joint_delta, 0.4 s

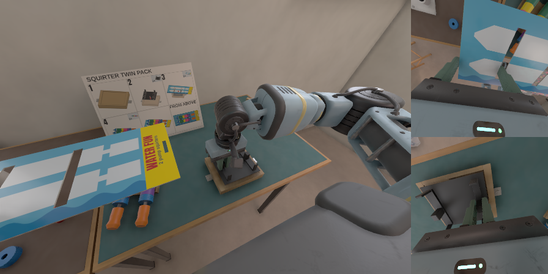R joints 118 47 -89 121 -94 90 -105, 436 -186 63, -1 -1 -100, 0 100 -1, 13. L joints 145 63 -79 124 -63 109 67, 377 281 269, -1 0 -100, -1 -100 0, 87. Torso joints 324. Base. Head -22 45. Camera 216 -31 464, 65 -27 -71, -38 -93 0

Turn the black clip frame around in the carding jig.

R495481487482499518506496 L500500500500500499500498 B500500500
